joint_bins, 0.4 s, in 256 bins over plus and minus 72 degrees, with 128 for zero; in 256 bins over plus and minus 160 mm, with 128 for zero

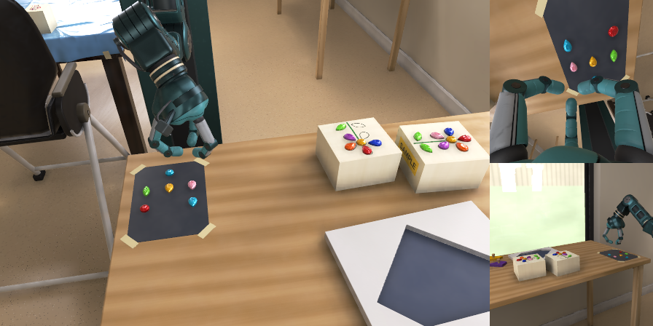R joints 16 5 120 31 -96 140, 425 -38 843, 0 1 -100, -81 -58 0, 24, tips 0 -21 137, 17 10 137, -17 10 137. Torso joints 655. Base. Camera 1018 -75 1299, -74 18 -64, 28 96 -5

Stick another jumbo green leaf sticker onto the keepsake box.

150 129 112 129 140 119 41 128 128 128 128 128 128 128 128 128 128 128 128 128
